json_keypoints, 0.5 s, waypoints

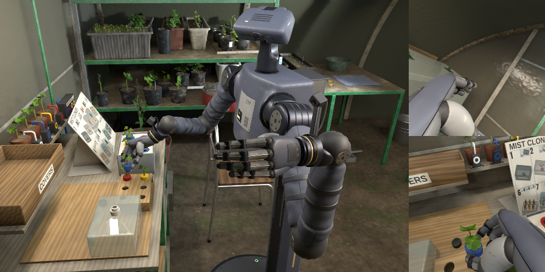R 530 -164 151, 45 51 -73, 75 -66 0, 13, tips 15 28 124, 15 67 125, 7 44 63, -10 41 57, -22 41 51. L 360 487 529, 86 -49 -13, -50 -79 -36, 96, tips 15 12 123, 21 -106 124, 4 -106 125, -13 -107 122, -28 -104 102. Base. Camera 564 1028 828, -25 -87 -43, -96 27 0
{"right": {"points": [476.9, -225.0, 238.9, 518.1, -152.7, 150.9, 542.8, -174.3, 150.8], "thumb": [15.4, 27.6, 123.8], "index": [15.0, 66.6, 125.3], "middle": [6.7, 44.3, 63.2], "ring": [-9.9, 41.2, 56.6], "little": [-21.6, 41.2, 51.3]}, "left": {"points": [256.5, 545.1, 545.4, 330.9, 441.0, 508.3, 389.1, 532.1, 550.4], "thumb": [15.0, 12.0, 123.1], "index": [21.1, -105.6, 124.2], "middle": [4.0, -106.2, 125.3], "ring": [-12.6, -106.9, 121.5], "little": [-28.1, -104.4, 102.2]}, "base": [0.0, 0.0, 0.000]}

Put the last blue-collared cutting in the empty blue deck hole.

{"right": {"points": [429.6, -338.0, 265.9, 473.9, -268.7, 177.9, 489.3, -281.6, 177.8], "thumb": [16.3, 36.4, 121.8], "index": [16.3, 57.2, 123.1], "middle": [6.8, 45.2, 62.3], "ring": [-9.9, 43.1, 55.7], "little": [-21.2, 41.3, 51.1]}, "left": {"points": [256.5, 545.3, 545.6, 331.0, 441.2, 508.5, 389.1, 532.3, 550.5]}}
